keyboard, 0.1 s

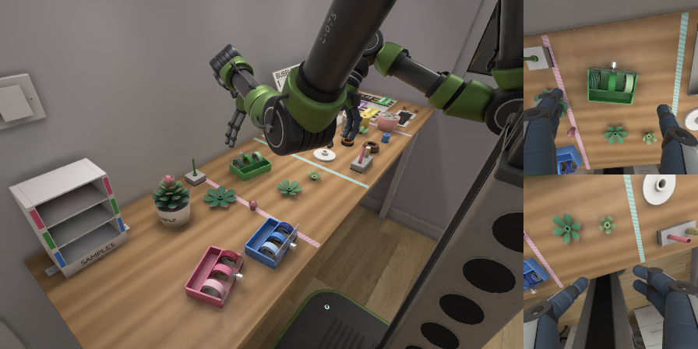R 232 370 707, 9 99 -6, 79 -4 62, 62, tips 0 -40 145, 12 39 147, -12 39 147. L -21 423 808, 0 100 -1, 79 0 62, 126, tips 0 75 146, 12 -74 147, -12 -75 147. Base. Camera 1354, 2 58 82, 100 -4 0

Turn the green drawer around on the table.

L> f8
